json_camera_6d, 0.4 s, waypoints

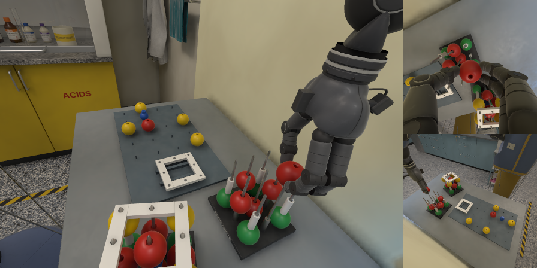R 171 66 348, -9 80 59, -1 59 -81, 41, tips 0 -32 176, 15 30 177, -15 32 178. Base. Camera 471, 9 -81 -59
{"arm": {"position": [0.171, 0.066, 0.348], "rotation": [0.996, 0.078, 0.046, -0.009, 0.590, -0.807], "gripper": 0.041, "thumb": [0.000, -0.032, 0.176], "index": [0.015, 0.030, 0.177], "middle": [-0.015, 0.032, 0.178]}, "base": [0.000, 0.000, 0.000]}

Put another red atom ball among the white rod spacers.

{"arm": {"position": [0.167, 0.108, 0.377], "rotation": [0.996, 0.053, 0.068, 0.023, 0.598, -0.801], "gripper": 0.026, "thumb": [0.000, -0.024, 0.174], "index": [0.015, 0.025, 0.176], "middle": [-0.015, 0.024, 0.176]}, "base": [0.000, 0.000, 0.000]}
